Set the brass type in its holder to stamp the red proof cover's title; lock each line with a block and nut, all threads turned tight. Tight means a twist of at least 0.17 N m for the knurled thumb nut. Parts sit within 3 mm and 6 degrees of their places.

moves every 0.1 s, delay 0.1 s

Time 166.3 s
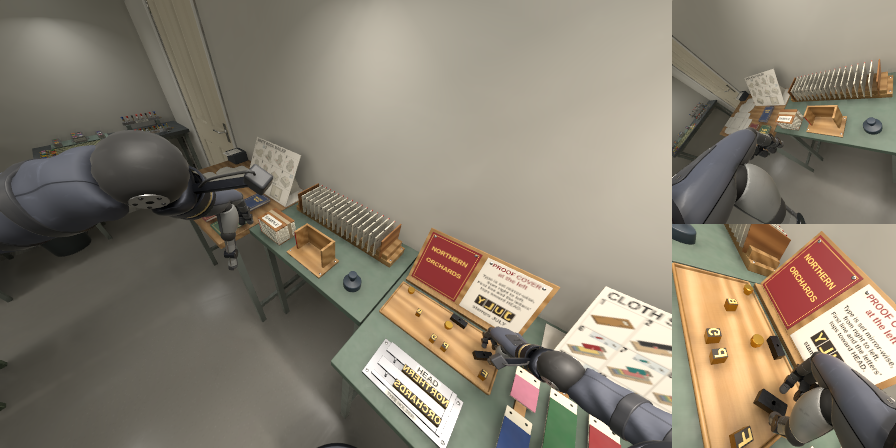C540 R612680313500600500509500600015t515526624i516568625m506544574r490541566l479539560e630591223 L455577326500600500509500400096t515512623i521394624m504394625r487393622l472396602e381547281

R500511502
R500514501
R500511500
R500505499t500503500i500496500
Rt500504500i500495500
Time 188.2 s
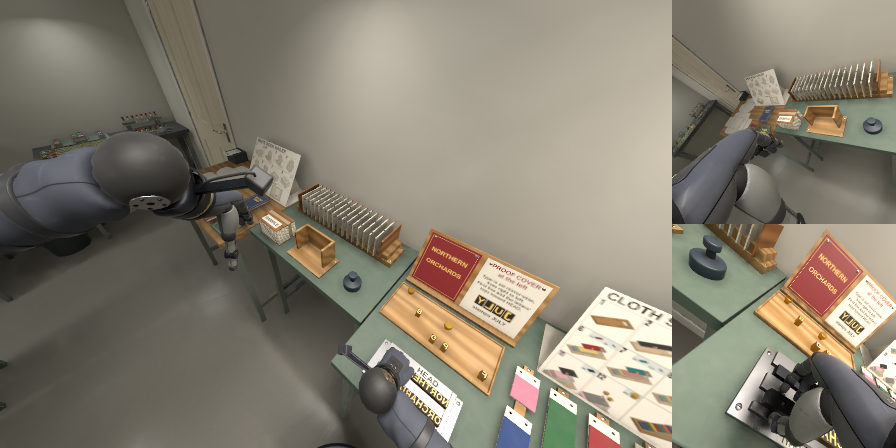C540 R536683302500600500568500573016t515526624i515570626m507543574r490540566l478539559e572637222 L455577326500600500509500400096t515512623i521394624m504394625r487393622l472396602e381548281

R500489500t500496500i500503500
R500485500t500495500
R500485500i500503500
R500490500
hold
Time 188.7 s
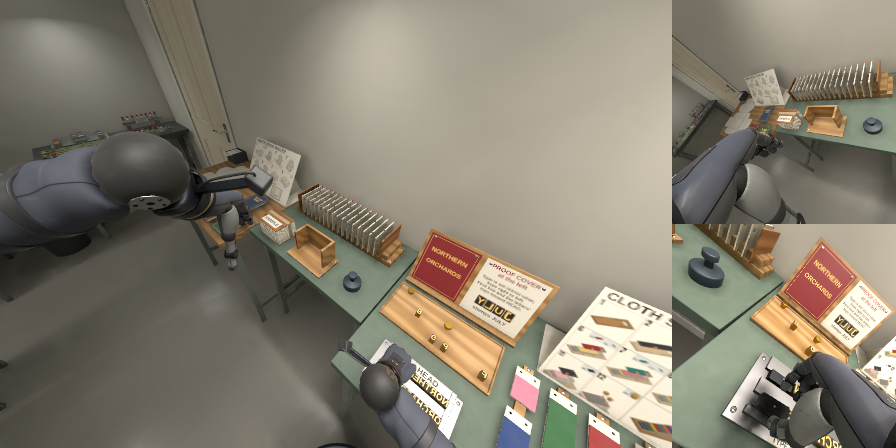C540 R536677302500600500568500573022t515521624i515573626m507543574r490541566l478539559e571637222 L455577326500600500509500400096t515512623i521394624m504394625r487393622l472396602e381548281

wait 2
Rt500499500i500501500m499500501
Rt500493501i501509501m499501510
Rt500482501i502517501m498508529
Rt500474500i505526499m498534545
Rt501475498i506522498m500557538
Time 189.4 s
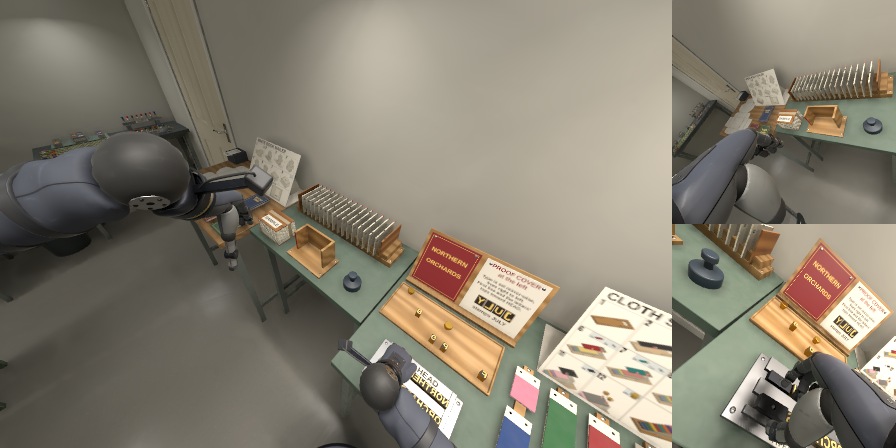C540 R536677302500600500568500573036t515513625i516583627m506544588r490541566l478539559e571637222 L455577326500600500509500400096t515512623i521394624m504394625r487393622l472396602e381547281

Ri506514498m501551519
Rt500493498m503529503
Rm501511499
hold
Rm500502500
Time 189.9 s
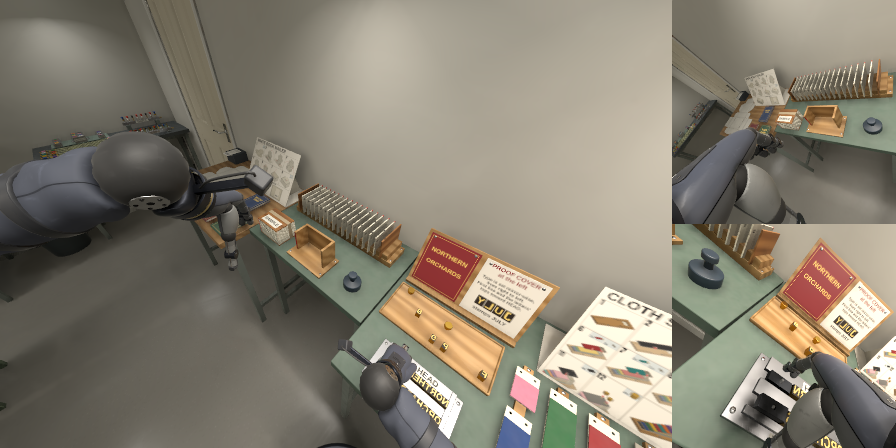C540 R536677302500600500568500573096t515488623i523604625m506604625r490541566l478539559e571637222 L455577326500600500509500400096t515512623i521394624m504394625r487393622l472396602e381547281

hold
hold
R502500501500499500500t500512502i500494501m500493500
R504500502500497500500t500517502i500488501m500488500
R509500505500492500500i500491500m500488500
R515500508500488500500t500510500i500495499m500488500
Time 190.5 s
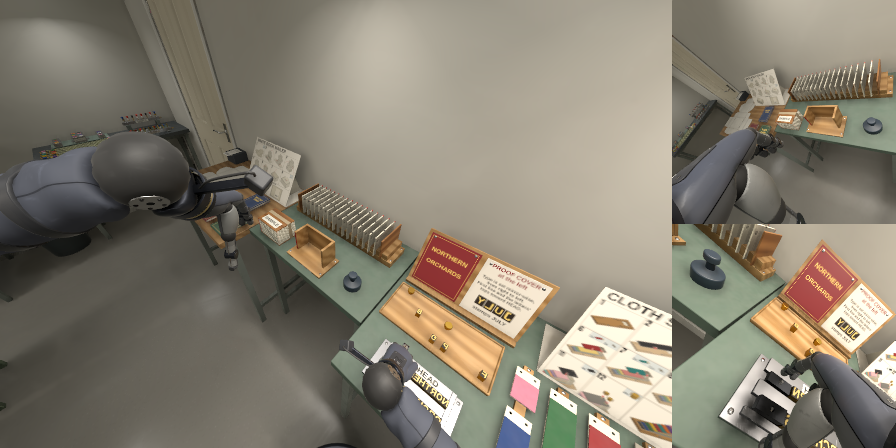C540 R537677303500600499565500576080t515501625i523593627m506597625r490541566l478539559e573637223 L455577326500600500509500400096t515512623i521394624m504394625r487393622l472396602e381547281

R522500512500482500500t500509500i500494499m500488500e541489507
R526500516500478500500t500511500i500491500m500488500e551483510
R529500517501476501500t500510500i500491500m500488500e554477512
R529500517500476501500t500509500i500490500m500488500e553472512
R528500516500476500500t500508500i500490500m500493500e550468515
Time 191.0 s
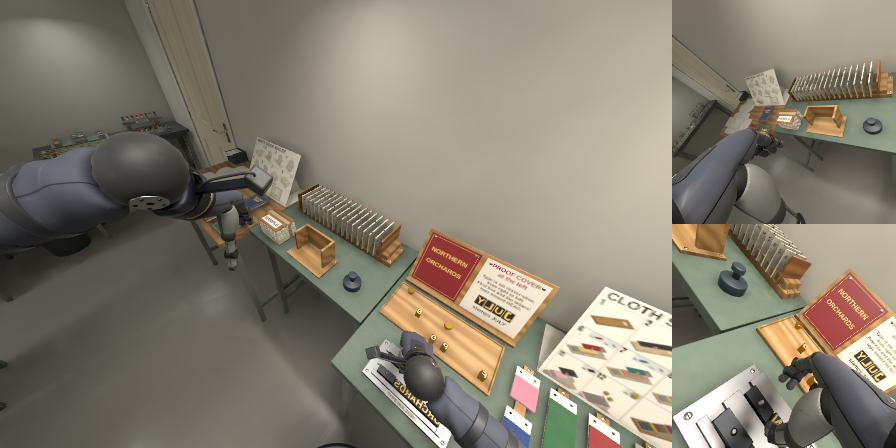C540 R550677310500600500532500595049t515516625i523582626m506578626r490541566l478539559e595629227 L455577326500600500509500400096t515512623i521394624m504394625r487393622l472396602e381547281

R528500517500476500500t500502500i500489500m500495500
R528500517500475500500t500504500i500493500m500497500
R529500517500476501500t500504499i500498499m500497499
R528501516500476501500t500510498i500497499m500495499r500500498l501500498
R528501516500476501500t500501500i501500500m500499500r500499500l501500500
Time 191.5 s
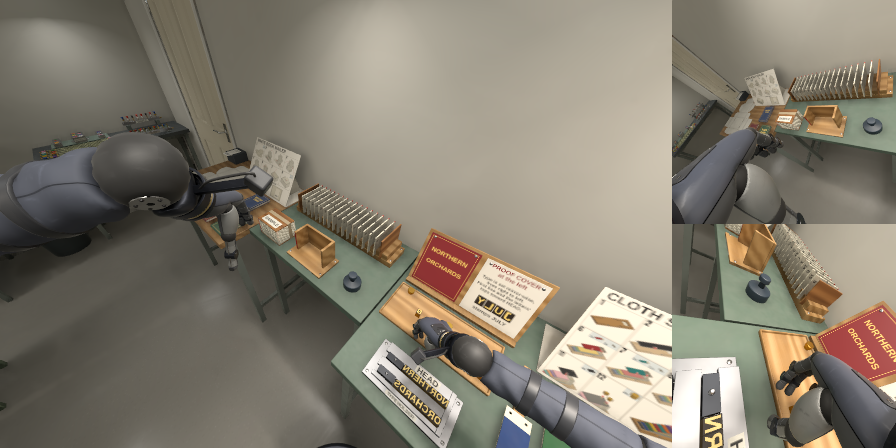C540 R566677320500600499486501599032t515524624i523570625m506570625r490540566l478539559e620610237 L455577326500600500509500400096t515512623i521394624m504394625r487393622l472396602e381548281

R528501516500476501500
R527501516500476500500i500501500r500500501
R524502514500480500500
R520502511500484501500
R517502509500485501500
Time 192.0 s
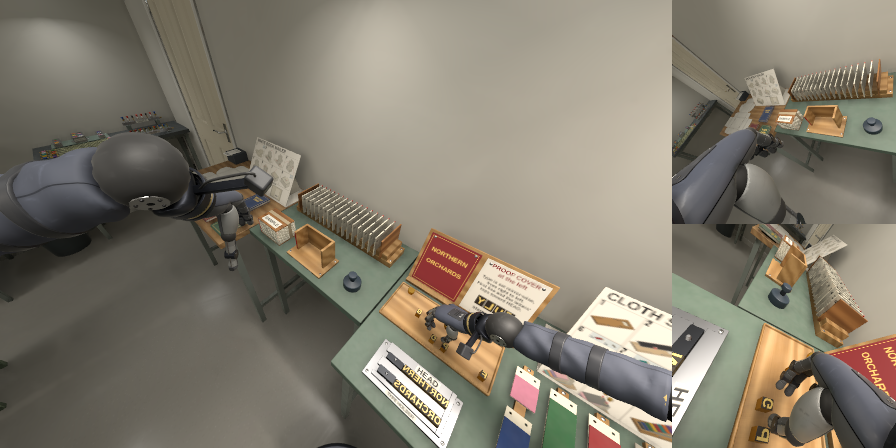C540 R580678328500600499447501585031t515524625i524570625m506569625r490540566l479539559e631588251 L455577326500600500509500400096t515512623i521394624m504394625r487393622l472396602e381548281

R518502510500485500500
R517502510500485500500
R516502510500485500500
R516503510500485500500
R515503509500485500500
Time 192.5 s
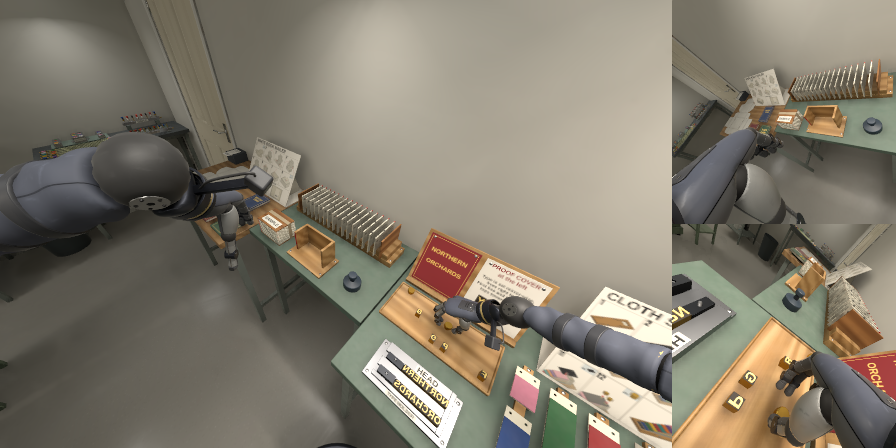C540 R590679334501600500425501567031t515524625i524570625m506569625r490540566l479539559e631586257 L455577326500600500509500400096t515512623i521394624m504394625r487393622l472396602e381548281

R511502507500488501500
R507501505500493501500
R503501502500497500500
hold
hold
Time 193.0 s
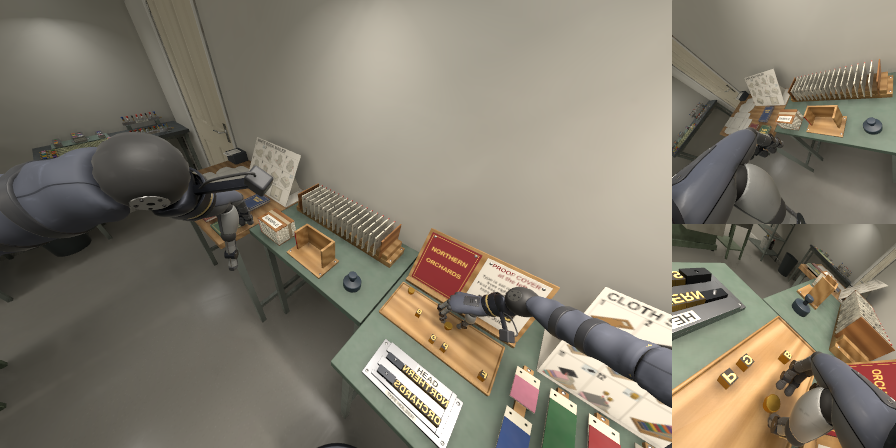C540 R595680336500600500416500555031t515524625i524570625m506569625r490540566l479539559e628591260 L455577326500600500509500400096t515512623i521394624m504394625r487393622l472396602e381548281

R499502500
R499505500
R499510500
R500513500
R500511500
Rt500506500i500496500m500496500
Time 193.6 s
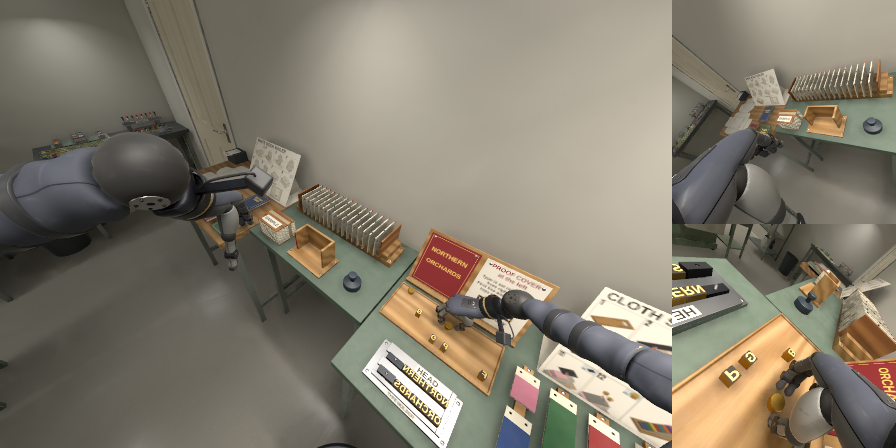C540 R594684337500600500416500555031t515524625i524570625m506569625r490540566l479539559e626594260 L455577326500600500509500400096t515512623i521394624m504394625r487393622l472396602e381548281

R500501499t500507500i500495500m500495500
Rt500506500i500495500m500495500
R500500500t500504500i500495500m500496500
Rt500504499i500499500m500499500
Rt501509497i499498499m500497498r500500498l500500499
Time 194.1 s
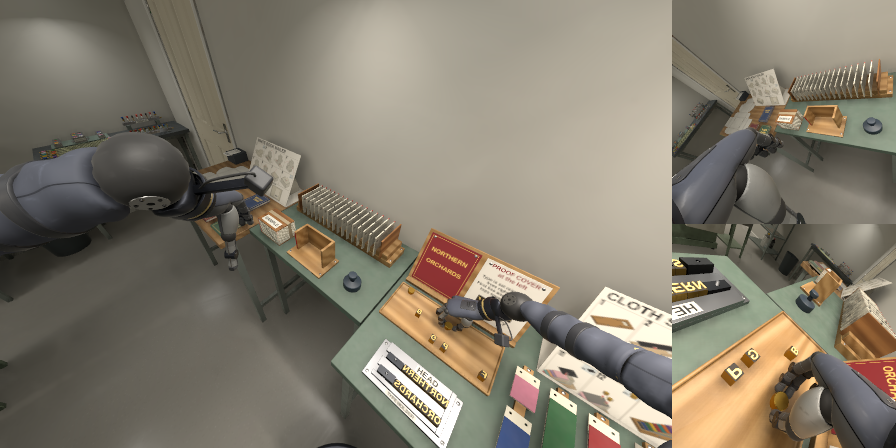C540 R594686336500600500416500555020t515530625i524565626m506564626r490540566l479539559e626595261 L455577326500600500509500400096t515512623i521394624m504394625r487393622l472396602e381548281

Rt501514495i499496498m500495497r500500497l500500497
R500494500t501512496i499495498r500500497
R499488499t501512497i499493499m500494498r500500497l501501497
R499482499501498500500r500500497
R497480498500494500500i499493498r500500497l501501498
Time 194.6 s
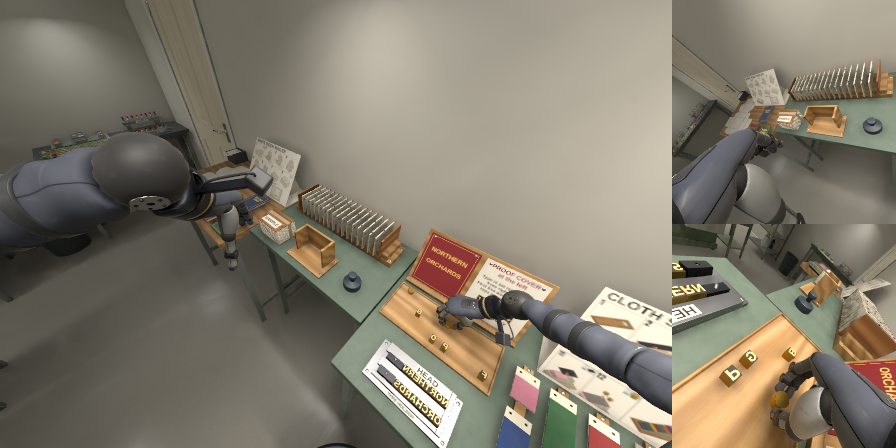C540 R594683336500600500416500555018t515532624i523565625m506565625r490540563l479539556e627593260 L455577326500600500509500400096t515512623i521394624m504394625r487393622l472396602e381548281

R493483496500488500500t501512496r500500497l500500498
R489490494500480500500
R484495492500471500500r500501497l500500498
R480498491500464500500
R478500489499461500500
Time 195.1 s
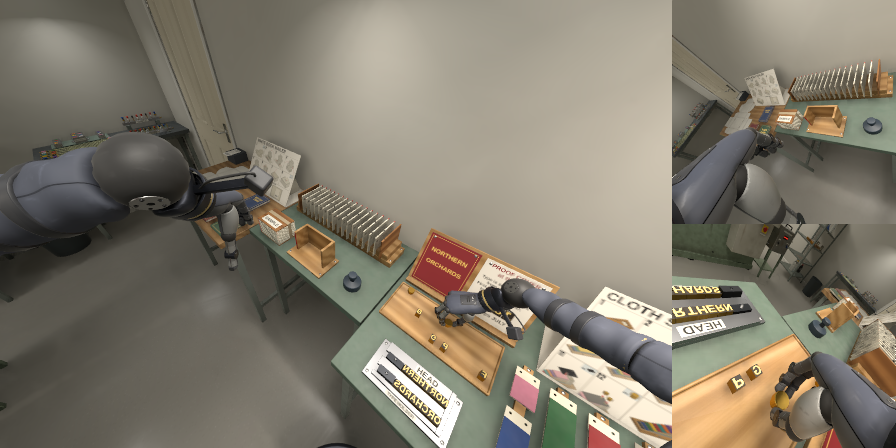C540 R589676334500600500404500526018t515532624i523565625m506564625r490540559l479540553e627592262 L455577326500600500509500400096t515512623i521394624m504394625r487393622l472396602e381548281

R477500488499460500500r499501499l500501499
R478500489500460500500
R478500489500461500500
R478500488500461500500t500512496r500501499l500501499
R478500488499461499500e482505523
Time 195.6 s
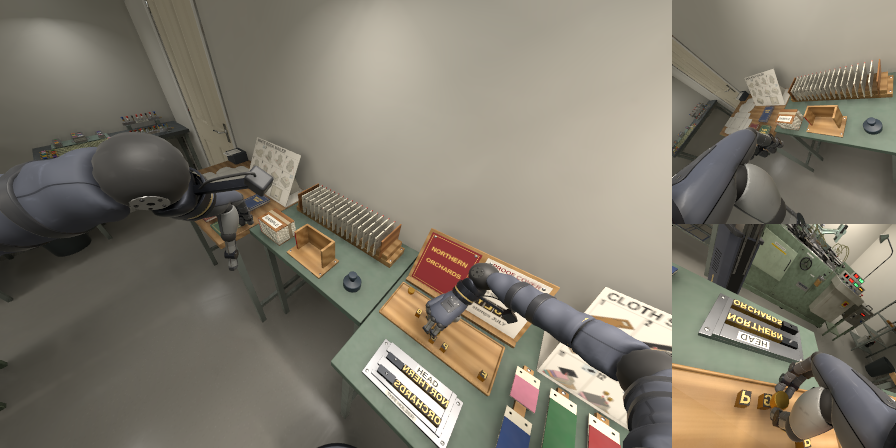C540 R577676328500600501412500453018t515532624i523565625m506564625r490541557l478541551e618599273 L455577326500600500509500400096t515512623i521394624m504394625r487393622l472396602e381548281

R477499489499461499500e481504523
R477499489500460500500e481505520
R478500488500460500500e481505518
R478500488500461500500
R478499489499461500500
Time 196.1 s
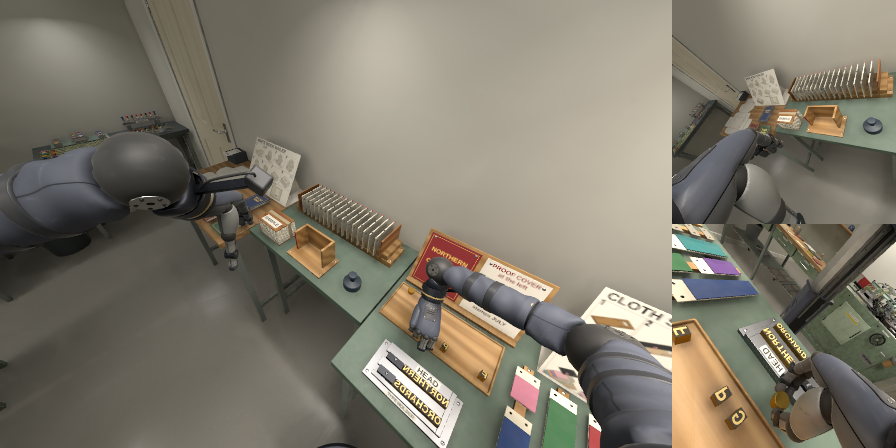C540 R565676321500600500469500405018t515532624i523565625m506564625r490542556l478542551e608602284 L455577326500600500509500400096t515512623i521394624m504394625r487393622l472396602e381547281

R478500488499461500500
R477500489500461500500e482497519
R477500489500461500500e482485526
R478499488500461499500e480480529
R479500488500463500500e478482526
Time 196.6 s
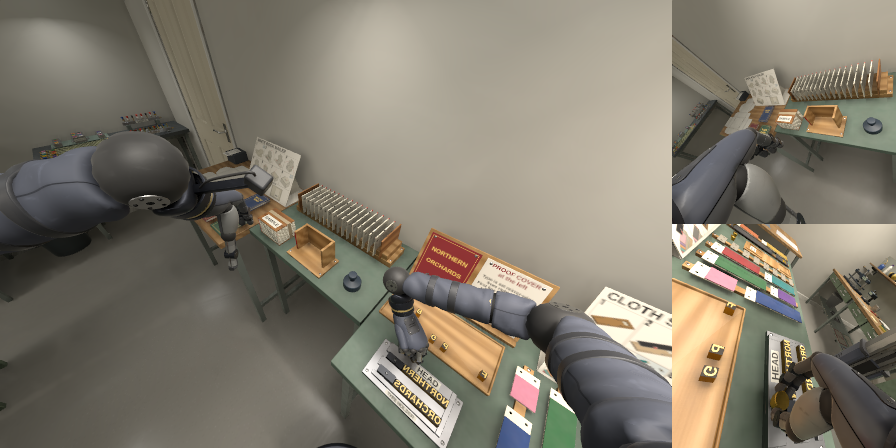C540 R553676315500600500543500410018t514532624i523565625m506564625r490542556l478542551e598600295 L455577326500600500509500400096t515512623i521394624m504394625r487393622l472396602e381547281

R483500490500469500500e480486520
R487500493500476500500e483488516
R492501495499485500500e488492511
R496501497499493500500
hold
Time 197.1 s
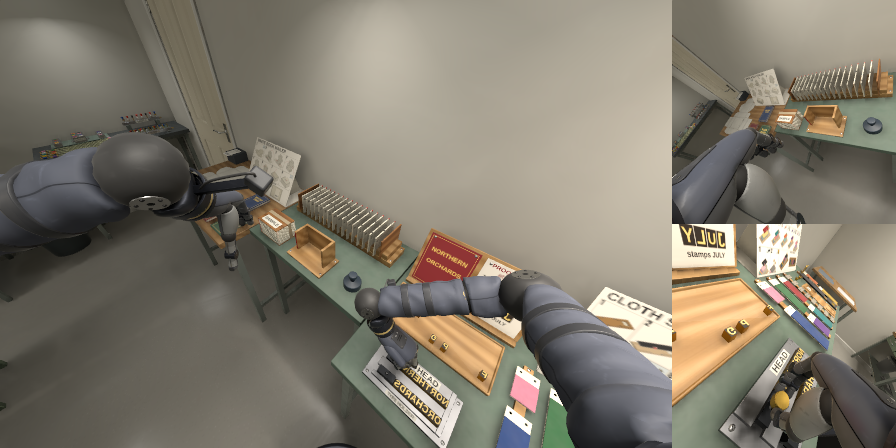C540 R544676311500600500583500444018t514532624i523565625m506564625r490542556l478542551e588593306 L455577326500600500509500400096t515512623i521394624m504394625r487393622l472396602e381548281

R500500500
Rt502512497m500493498r500501500
hold
hold
R499501501
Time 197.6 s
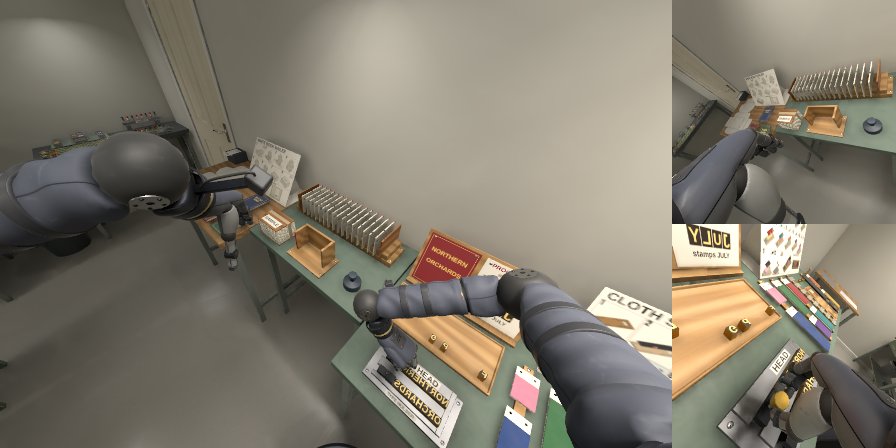C540 R544676310500600500584500446018t515532624i523565625m506564625r490543556l478542551e588593306 L455577326500600500509500400096t515512623i521394624m504394625r487393622l472396602e381547281

R499503502
R499504501
R500503500
R500503500
hold
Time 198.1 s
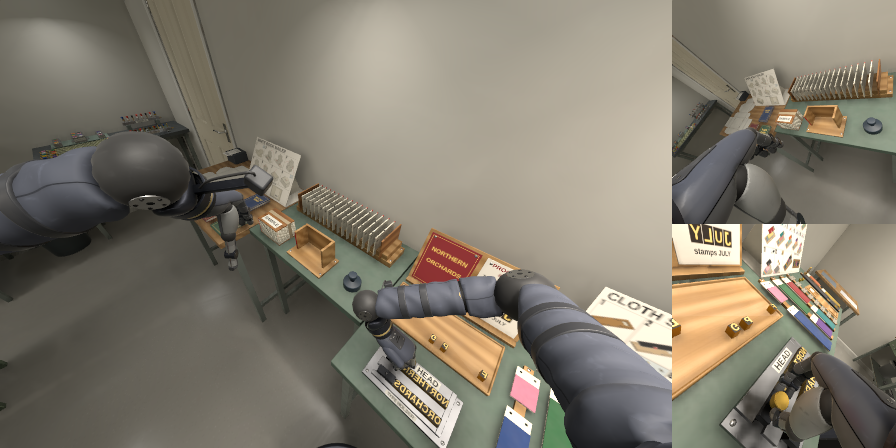C540 R544678311500600500584500446018t515531624i523565625m506564625r490543556l478542551e587594306 L455577326500600500509500400096t515512623i521394624m504394625r487393622l472396602e381547281

R500502500
R500503500
hold
hold
R501502498500512500500
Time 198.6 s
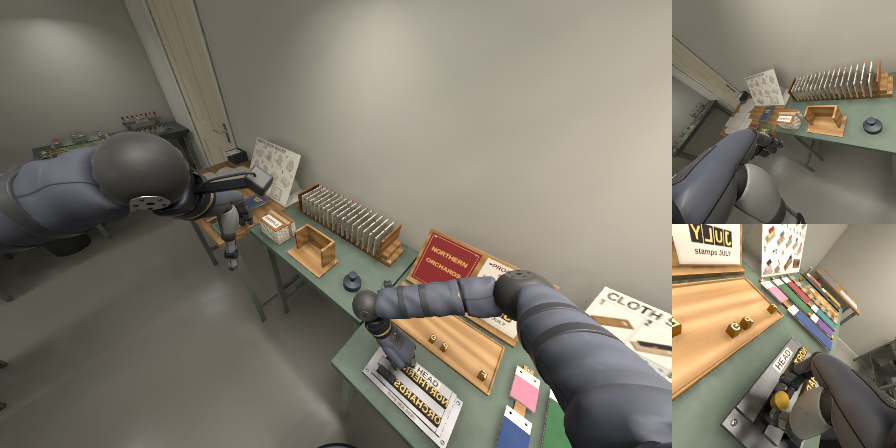C540 R544678311500600500584500445018t515531624i523564625m506564625r490543556l478542551e587594306 L455577326500600500509500400096t515512623i521394624m504394625r487393622l472396602e381548281

R502502497501527500500
R503503498500541500500
R502502499500552500500
R502500500500557500500
R502500499500558501500e530501479
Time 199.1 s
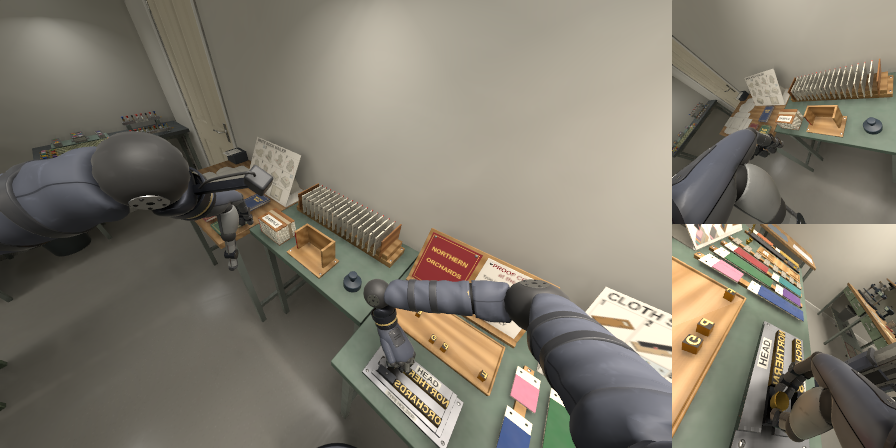C540 R544679310500600500541500409018t515531624i523564625m506564625r490543556l478542551e593596301 L455577326500600500509500400096t515512623i521394624m504394625r487393622l472396602e381547281

R501500499500558501500
R501500499500558500500i500496499m500494497
R501500499500558500500e537495468
R501500499500558501500
R501500499500558501500
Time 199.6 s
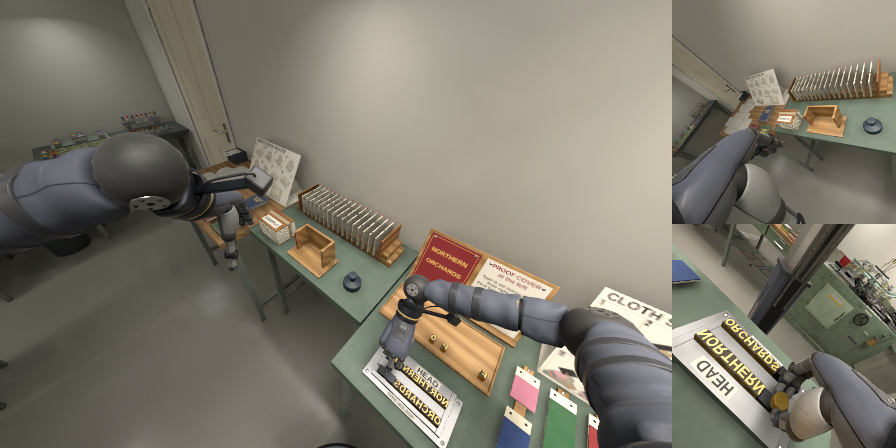C540 R544679310501600500438501422018t514531624i524564625m506564625r490543556l478542551e610596287 L455577326500600500509500400096t515512623i521394624m504394625r487393622l472396602e381548281

R501500499501556500500
R500500499501548500500e523487474
R500500499500540501500
R500500499500536501500e512496479
R499500499500534501500e508508472
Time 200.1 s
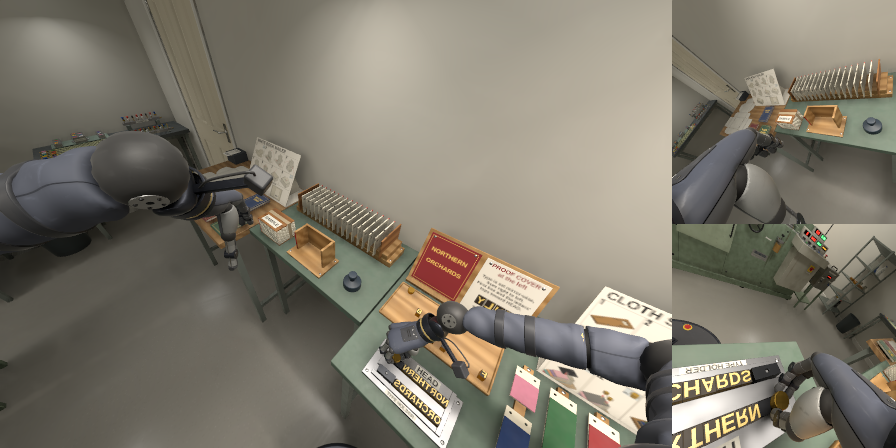C540 R544679311501600500400501506018t514531624i524564625m506564625r490543556l478542551e623591272 L455577326500600500509500400096t515512623i521394624m504394625r487393622l472396602e381547281

R499500499500534501500e504519465
R499500499501534500500
R499500499501536500500
R498500500500541500500
R498500500500545500500e477543455
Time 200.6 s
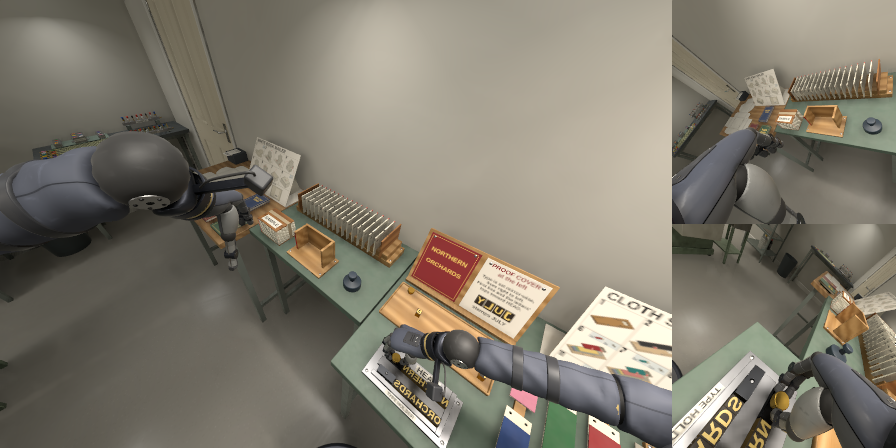C540 R544679310500600500424500565018t514531624i524564625m506564625r490543556l478542551e625600255 L455577326500600500509500400096t515512623i521394624m504394625r487393622l472396602e381547281

R499499501501550500500t504513496m499494498
R499500501500555499500
R499500501500558499500
R500500501500558499500t502512497m500496499e426546473
R500500501500549499500t501505499i500498500m500499500
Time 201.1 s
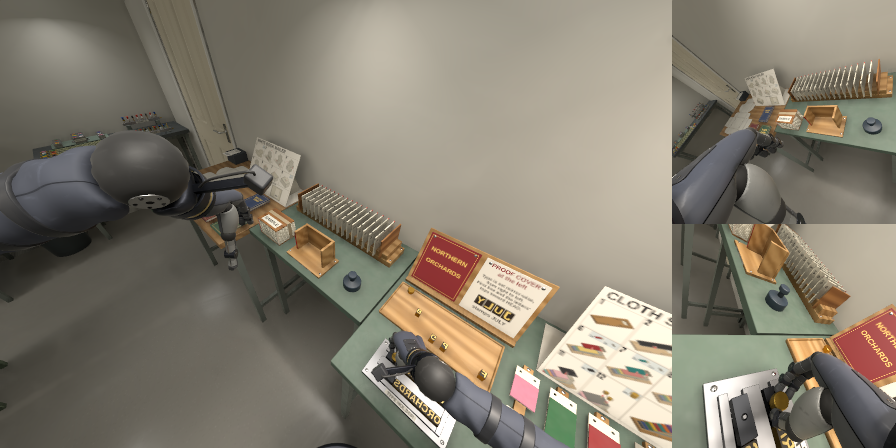C540 R544679310499600500510500600018t515531624i524564625m505563624r490543556l478542551e602625232 L455577326500600500509500400096t515512623i521394624m504394625r487393622l472396602e381547281

R500500502500537499500t499500500i500501500m500501500
R500500501500522499500t500498500i500502500m500502500
Rt501498500i500504500m500504500
R499500501499501500500i500503500m500503500
Ri499500500m500501500
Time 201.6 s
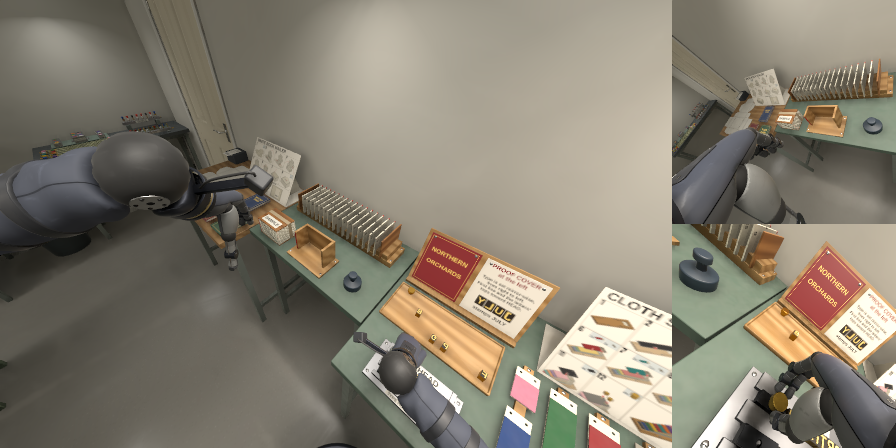C540 R545679310500600501563499578023t514527625i524566625m506565625r490543556l478542551e580636227 L455577326500600500509500400096t515512623i521394624m504394625r487393622l472396602e381547281

R499500500500499500500i500499500
R500499500500490500500t500500499e517495502
R500497500500477500500
R501497500500462500500
R501499499500450500500e567464516
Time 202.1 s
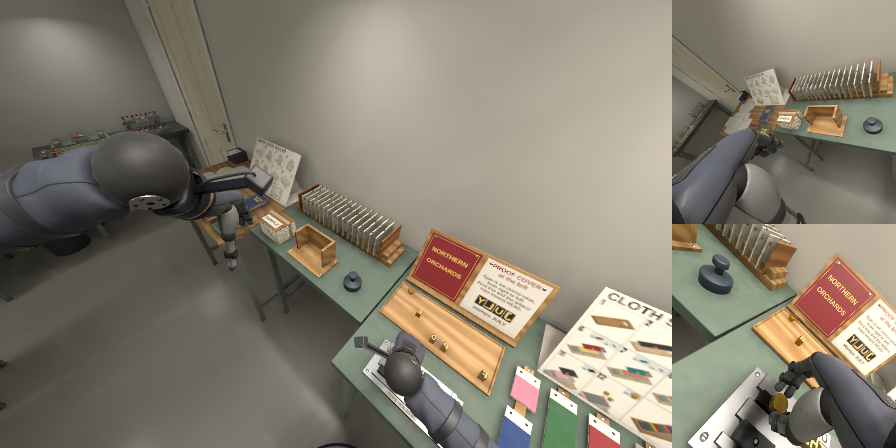C540 R544678310500600500549500587025t515527624i524567625m506566625r490543556l478542551e587633228 L455577326500600500509500400096t515512623i521394624m504394625r487393622l472396602e381547281

R501500499500444500500t500499500r500500501l500500501
R500500500499442500500m500501500r500500503l500499501
R499500500499445501500i500501500r500499504l501498505
R499499500499450501500r500500504l500499503
R501499500500455501500m501501501r500498505l501499505
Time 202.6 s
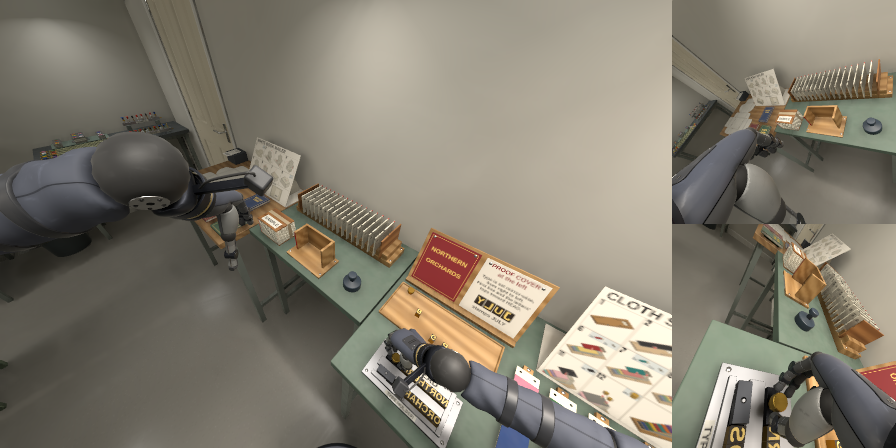C540 R544678310501600500452501587026t515526624i524567625m506567625r490543559l478541553e619610244 L455577326500600500509500400096t515512623i521394624m504394625r487393622l472396602e381548281

R502499501500461501500r500498504l500499504
R502499501499466501500r500500502l501499504
R501500501499467501500r500500502l500500502
R500500501500467500500
R499500501500466500500l500500501
